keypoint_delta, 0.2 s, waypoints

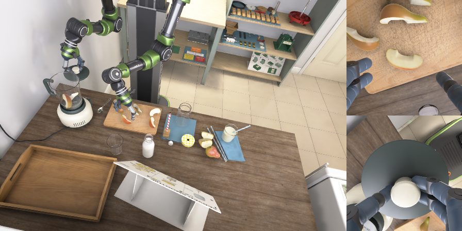R -445 827 935, 0 100 0, 63 0 78, 23, tips 0 -21 144, 12 19 146, -12 20 146. L -148 925 734, 0 100 0, 81 0 -58, 89, tips 0 54 145, 12 -53 147, -12 -53 147. Base. Camera 1010, 10 78 62, 99 -12 0

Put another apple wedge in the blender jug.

R500500500508500512489500488t500530487i500475488m500471485 L501535501494499503505499497t500495500i500504500m500504500 B500499500
